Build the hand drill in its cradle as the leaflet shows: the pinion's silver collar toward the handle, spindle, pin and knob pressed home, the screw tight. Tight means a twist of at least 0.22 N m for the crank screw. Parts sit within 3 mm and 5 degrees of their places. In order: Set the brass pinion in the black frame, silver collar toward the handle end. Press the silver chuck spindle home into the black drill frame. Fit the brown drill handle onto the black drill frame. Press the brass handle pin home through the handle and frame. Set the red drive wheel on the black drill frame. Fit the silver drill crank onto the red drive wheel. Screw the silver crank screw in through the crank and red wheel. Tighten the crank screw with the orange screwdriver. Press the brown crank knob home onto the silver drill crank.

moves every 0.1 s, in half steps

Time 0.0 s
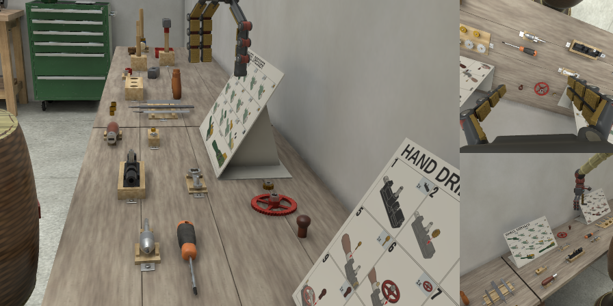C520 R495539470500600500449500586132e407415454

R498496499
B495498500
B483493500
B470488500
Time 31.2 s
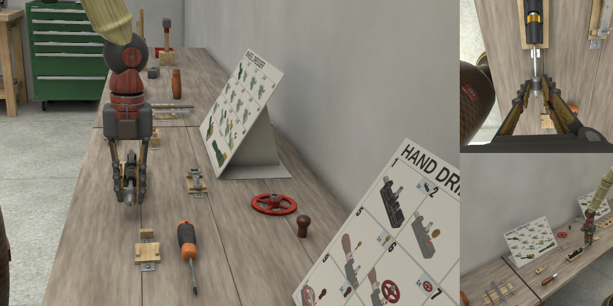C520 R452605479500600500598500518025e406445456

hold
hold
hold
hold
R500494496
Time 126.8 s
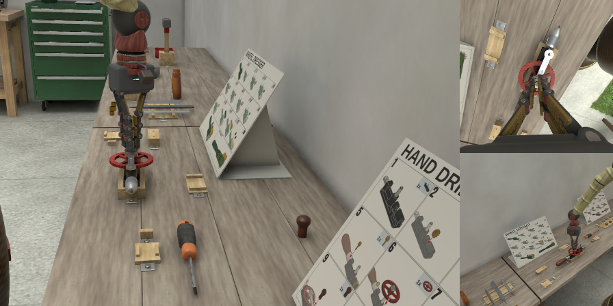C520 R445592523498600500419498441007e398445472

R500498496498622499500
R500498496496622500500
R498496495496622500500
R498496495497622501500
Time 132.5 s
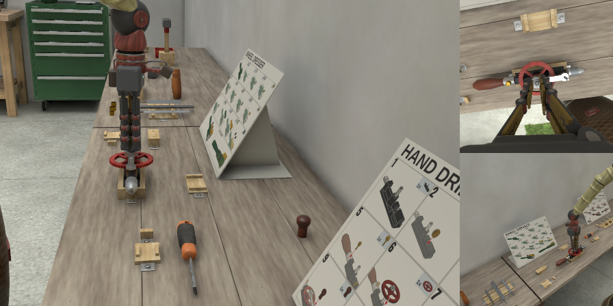C520 R445592523498600500518500402015e398445473

R499498497502426501485
R499498497503458499500
hold
hold
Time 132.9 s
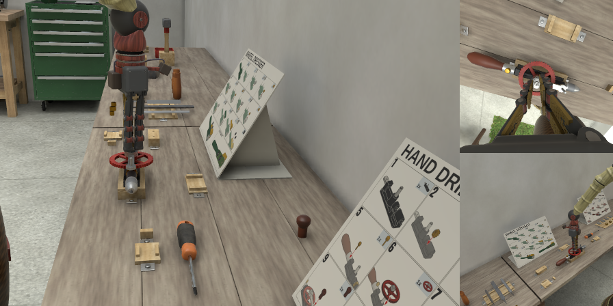C520 R445592523498600500551501414015e398445472

hold
hold
hold
hold
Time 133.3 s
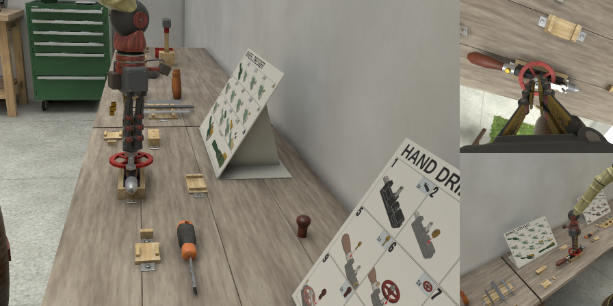C520 R444593523498600500551501414007e398445473

hold
hold
hold
hold
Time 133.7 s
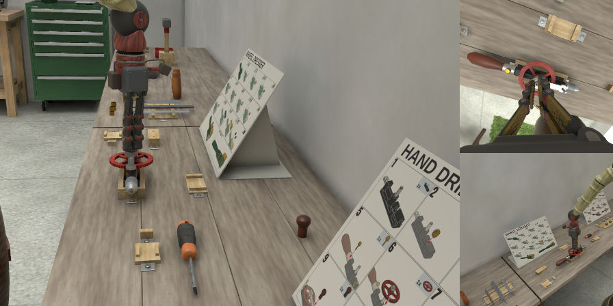C520 R445593523498600500551501414006e398445473

R500498496500550500500
R501498496499600502500
R501498496497620501500
R501498496497622501500
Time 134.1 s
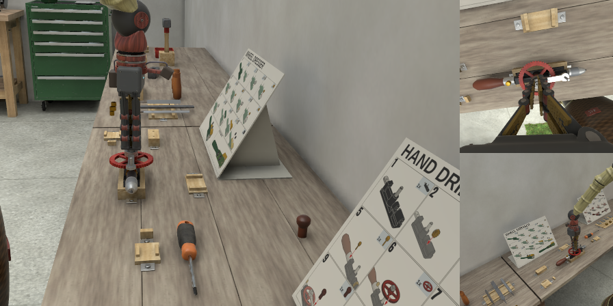C520 R445593523498600500496500400006e398445473

R500498496498622499500
R500498496496622499500
R500498496496622500500
R500498496497624501500
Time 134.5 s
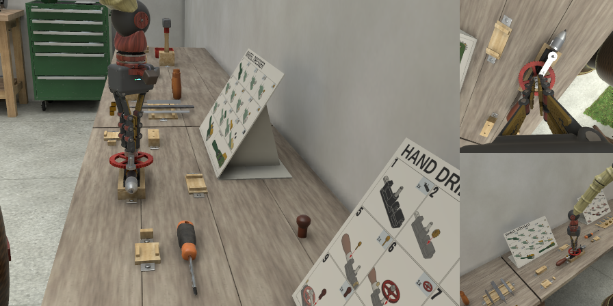C520 R445593523498600500427499432006e398445473

R500498496497624501500
R498498495497622501500
R498498495496622500500
R498498495496622500500
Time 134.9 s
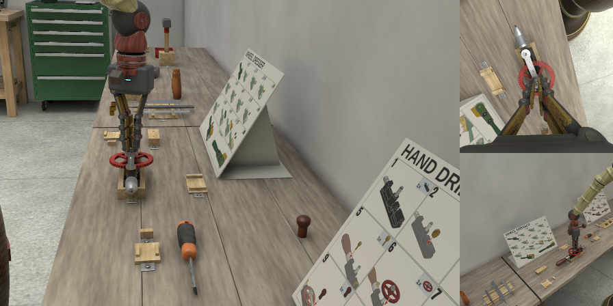C520 R445593522498600501403498526006e398445472

R497498497496622500500
R497498497498622499500
R497498497498622499500
R497498497497624501500
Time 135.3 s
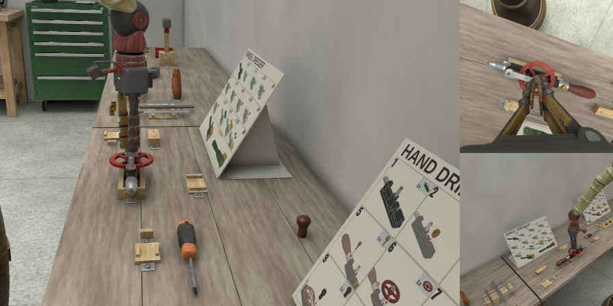C520 R445593522498600501460499591006e398444472

R499498497497624501500
R499498497497622501500
R498498499497622501500
R498498499497622501500
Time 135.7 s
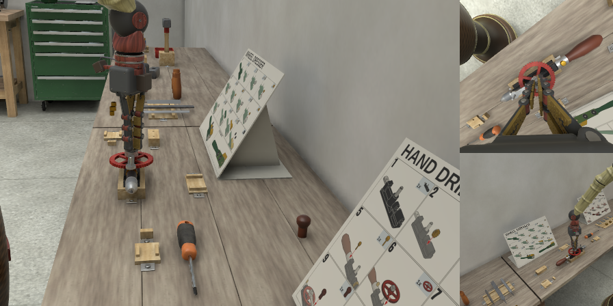C520 R444593522498600501546500589006e398444472

R498498499497622501500
R498498499497622501500
R501498498497622501500
R501498498497624501500
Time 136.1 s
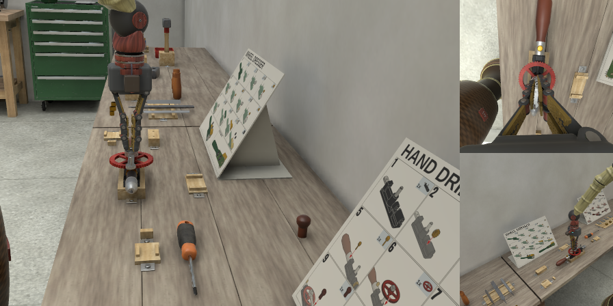C520 R444593522498600501595501530006e398444473

R501498498497624501500
R501498498497614501510
R501498498497572501509
R499498497498528499500
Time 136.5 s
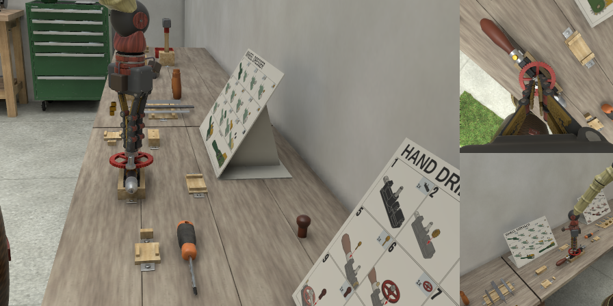C520 R444593523498600501585502447006e399444473

hold
hold
hold
hold
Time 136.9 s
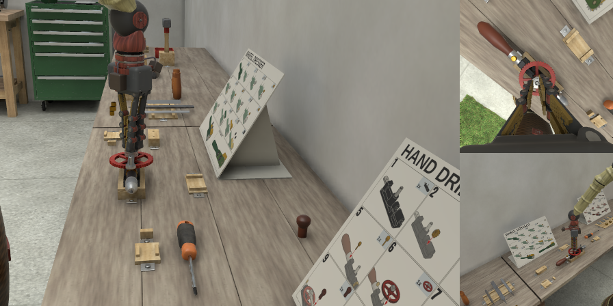C520 R444593523498600500583502445015e398444473

hold
R499496497500476500500
R499494497502448501500
R499492497502418501500
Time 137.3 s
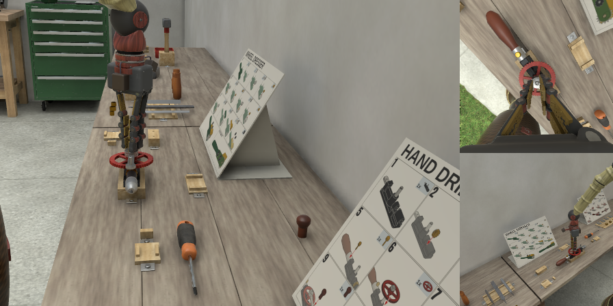C520 R444592523498600500594502467015e398444473

R500494496502394501500
R500496496504382500500
R500498496504380500500
R500496496503382499500
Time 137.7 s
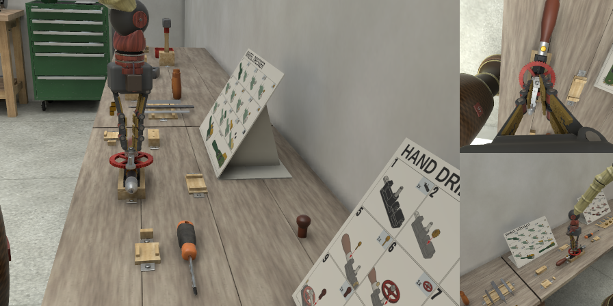C520 R444592522498600501587501549015e398444472

R499496497502382501500
R499496497502380501500
R501498496503380499500
R501496496504380500500
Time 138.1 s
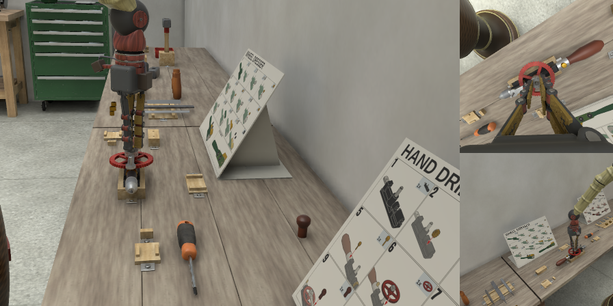C520 R444592522498600500529500596015e398444472

R500496496502382501500
R501496496502382501500
R501498498502380501500
R501498498504380500500
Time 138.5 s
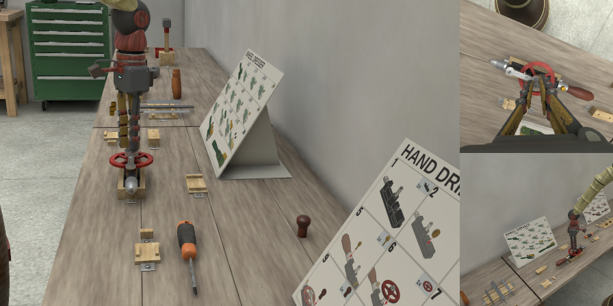C520 R445592522498600500436499577015e398444472

R501498498504380500500
R499498497503382499500
R499498497503384499500
R500500500502402501500
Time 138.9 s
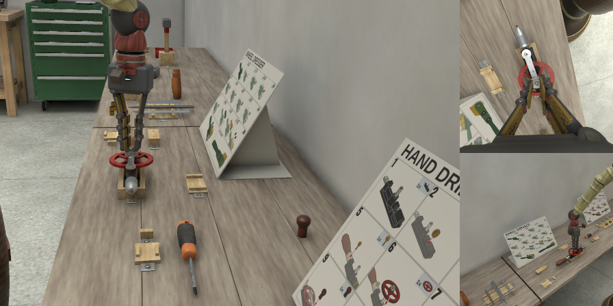C520 R445592522498600501400498503015e398444472

R501500498502426501485
R501498498500458500500
R499498497
hold
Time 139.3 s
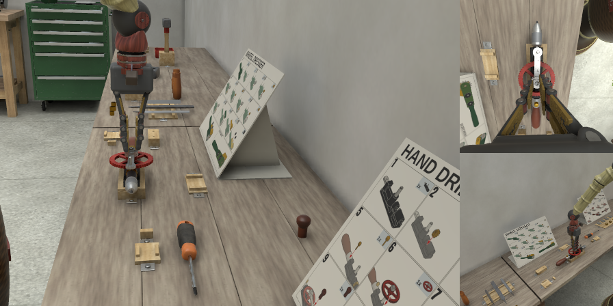C520 R445593522498600500403498477012e399445473

hold
hold
hold
hold
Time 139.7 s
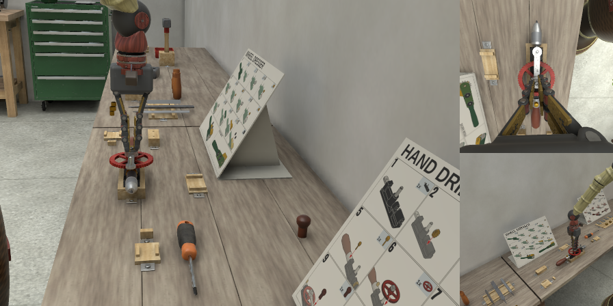C520 R445593522498600500403498477008e399445473

hold
hold
hold
hold
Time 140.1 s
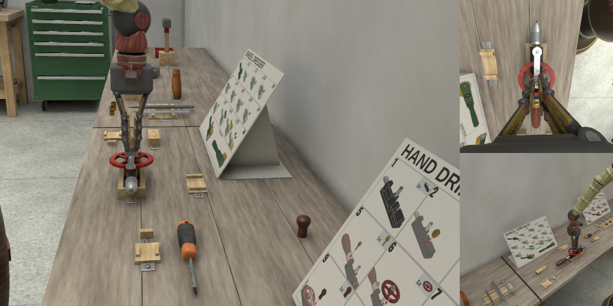C520 R445593522498600500403498477007e399445473

R500496496500548500500
R500496496498598499500
R500496496498620499500
R500496496496620499500
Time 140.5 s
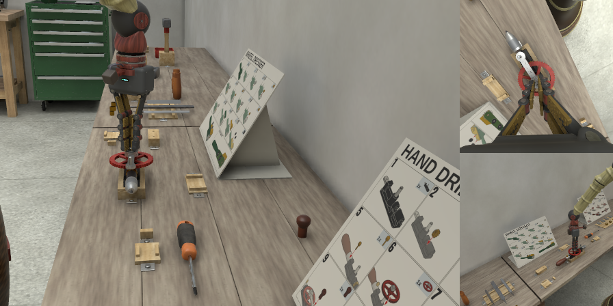C520 R445593522498600501410498543007e398445472

R498496495497620501500
R498496495497622501500
R497496497497622501500
R497496497496620500500
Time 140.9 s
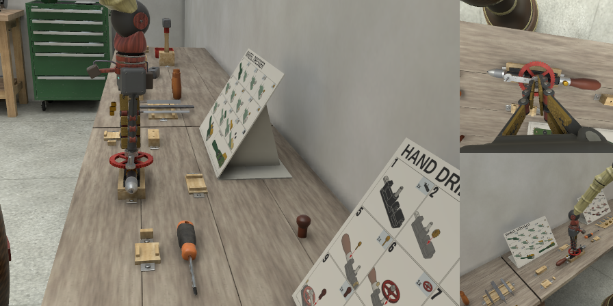C520 R445593522498600501476499597007e398444472

R497496497496620500500
R497496497497620501500
R497496497498620499500
R496496499498620499500
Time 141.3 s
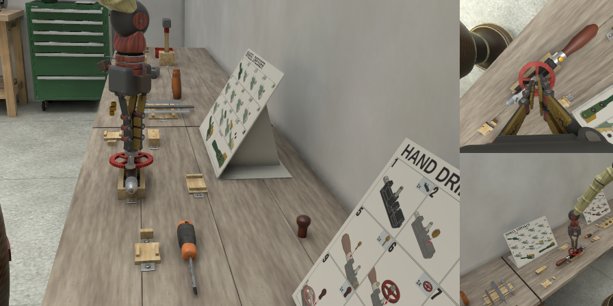C520 R445593522498600501550500587006e398444472

R498496499497620501500
R498496499497616501500
R499496497501460498500
R500498496503414499500
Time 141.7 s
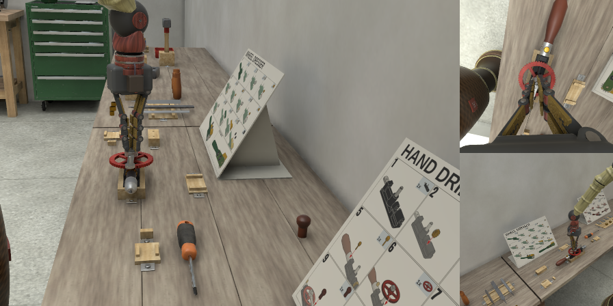C520 R444593522499600500581501559007e398444473

hold
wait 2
R499498497500500500510
hold
hold
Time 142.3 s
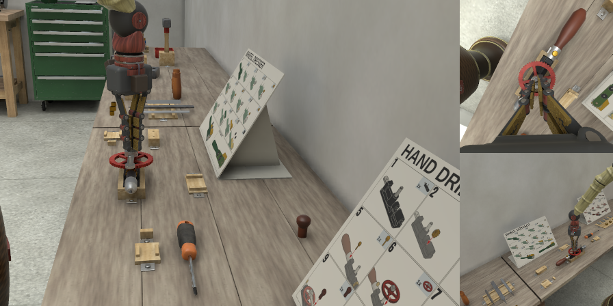C520 R444593522499600501571500571006e398444472

hold
hold
hold
R501498498
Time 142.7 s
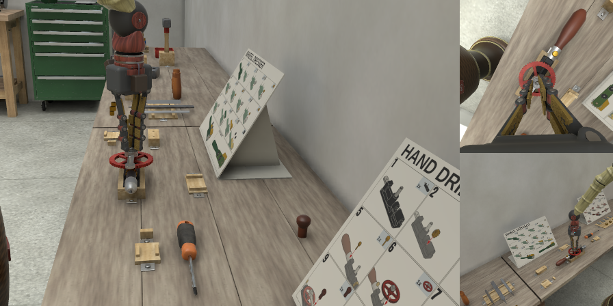C520 R444593522499600501570501571016e398444472

hold
hold
hold
R501482498
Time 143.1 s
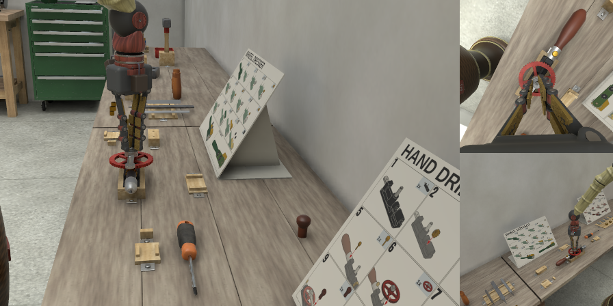C520 R444593522498600500570501571016e398444472

R501466498
R501450498
R497446497
R499456497
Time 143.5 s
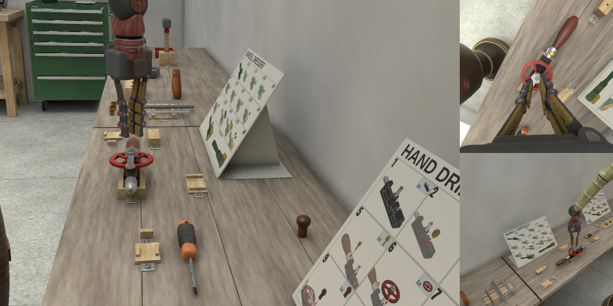C520 R444583522499600501571500571016e394440469

R499472497
R501486498
hold
hold
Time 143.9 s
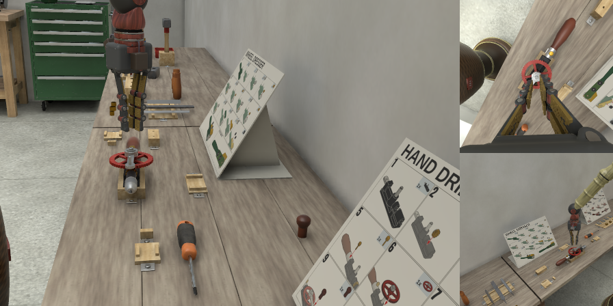C520 R444581522499600501571501571016e393439467

hold
B500499500
B496492500
B490480500
B484467500
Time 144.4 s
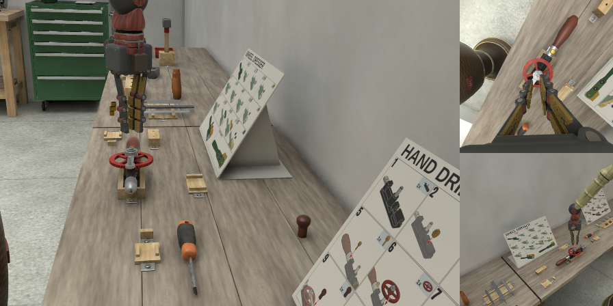C520 R445581519499600500570501571016e393439463

B481460500
B481460500
B484467500
B490479500
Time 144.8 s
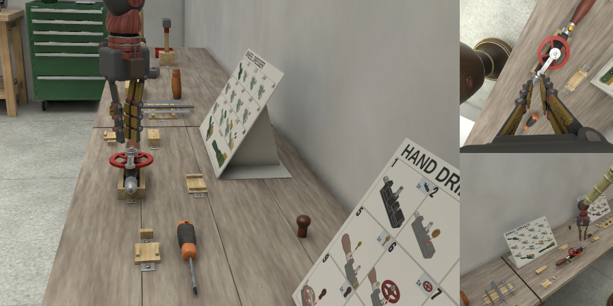C520 R447580499498600501571500571016e395439445

hold
hold
hold
hold
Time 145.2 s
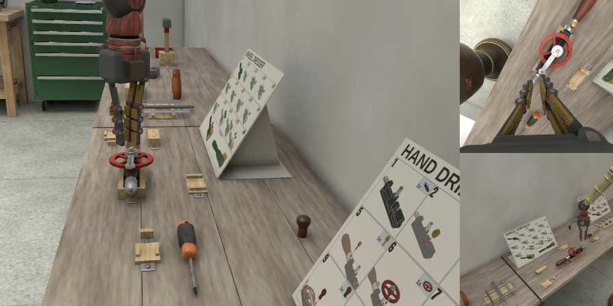C520 R447581499498600500570501571016e396439444

hold
hold
hold
hold
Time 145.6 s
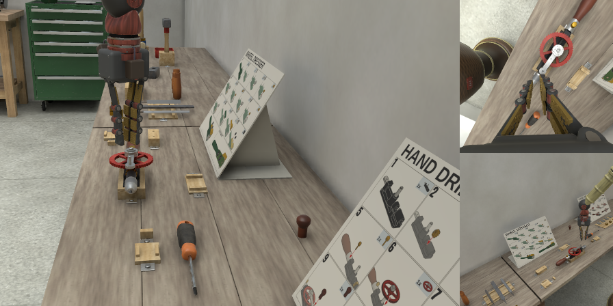C520 R447581498499600501571501571016e395439443

hold
hold
R515496478500506500530
R532496455499514497500
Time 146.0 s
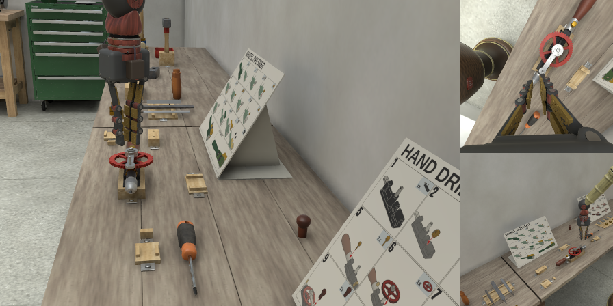C520 R448581497499600500572501570016e396439443

R557498423497524497500
R574498400495530496500
R586502387495536496500
R589512384493540495500
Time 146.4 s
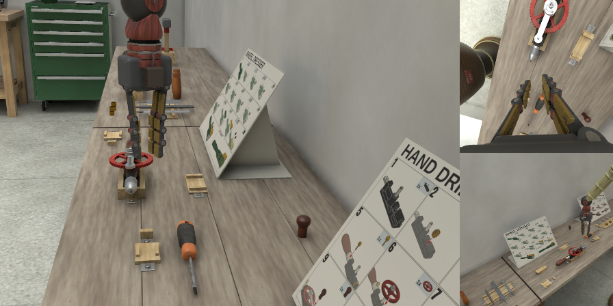C520 R463581478500600498585500553031e401439436

R582542390493540495500
R573570404493538495500
R558578421493534497500
R544568440493526497500
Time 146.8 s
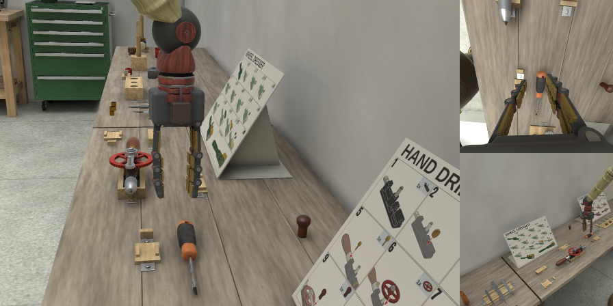C520 R479594458501600494596501528046e415446434

R528546459495518496500
R514526473497510497500
R505510487499506497500
R501502496499502497500
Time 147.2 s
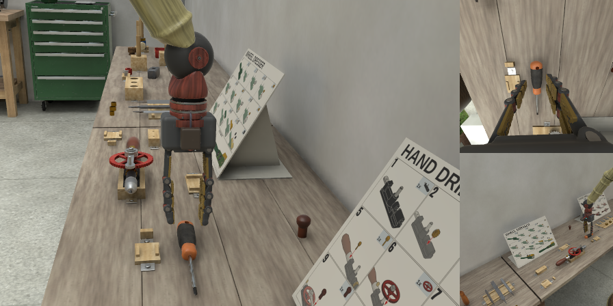C520 R483601452501600492598501519046e421451433

hold
hold
hold
hold
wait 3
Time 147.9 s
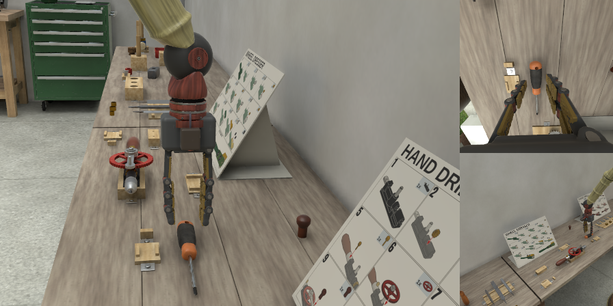C520 R484601452502600491598500519046e421451433

hold
hold
R498518499
R498538499500502500500
R496546499
